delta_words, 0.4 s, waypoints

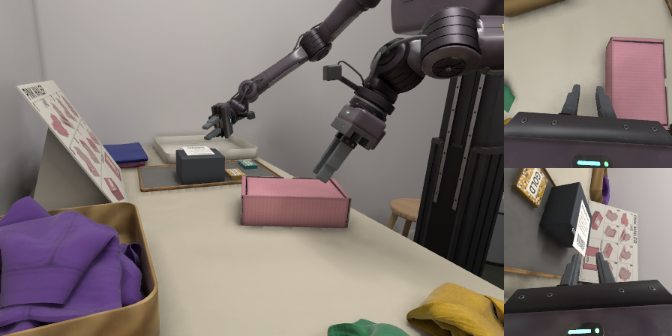R -135 172 1019, -42 28 -86, -13 -96 -26, 26. L 129 154 541, -50 87 1, 4 0 100, 26. Base. Camera 290, 1 27 96, 100 -4 0

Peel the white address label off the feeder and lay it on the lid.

R left 14 down 29 near 29 tipnear 3 tipleft 2 L left 1 down 1 tipaway 0 B500500500
